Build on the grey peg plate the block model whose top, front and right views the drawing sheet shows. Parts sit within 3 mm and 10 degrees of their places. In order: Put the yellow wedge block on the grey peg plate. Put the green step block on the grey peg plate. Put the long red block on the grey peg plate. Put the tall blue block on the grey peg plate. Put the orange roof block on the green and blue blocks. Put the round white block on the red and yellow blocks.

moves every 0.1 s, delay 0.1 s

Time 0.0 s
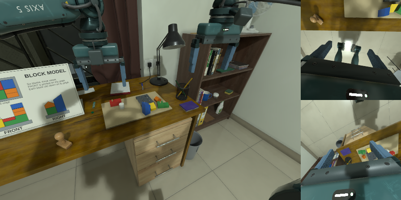C534 R547534344499600500403499477110e597495290 L462545336500600501597500523110e415504279

hold
B502500505
B509501517
B518503532
B526504547
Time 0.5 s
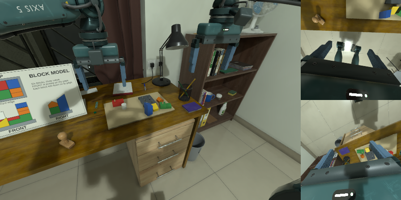C534 R547534344499600500403499477110e598496288 L462544336500600501597500523110e416504279

B532505559
B536506567
B537507569
B536507568
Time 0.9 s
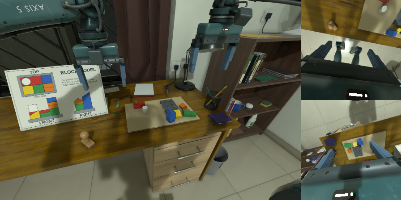C534 R547534344499600500403499477110e599495285 L462545336500600501597500523110e417504279

B533506562
B528504553
B521503540
B512502524
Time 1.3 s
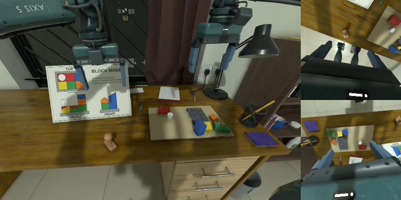C535 R547534344500600500403500477110e597495289 L462545336500600501597500523110e415504278

hold
hold
hold
hold
